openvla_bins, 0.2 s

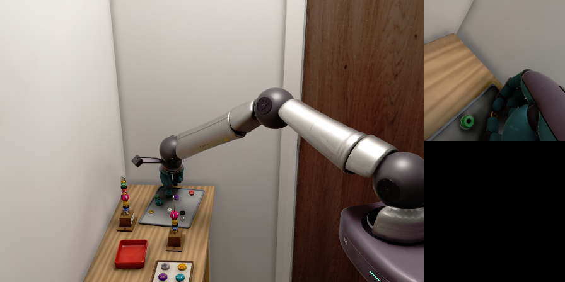R -139 168 1650, 2 91 41, -17 -40 90, 3, tips 17 32 106, 19 58 108, 6 43 74, -10 40 66, -22 39 59. Base. Camera 829, -2 -91 -41

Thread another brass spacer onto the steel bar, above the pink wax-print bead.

128 123 123 128 128 128 0 128 129 128 128 126 128 128 128 127 128 128 127 128 128 127 128 128 128
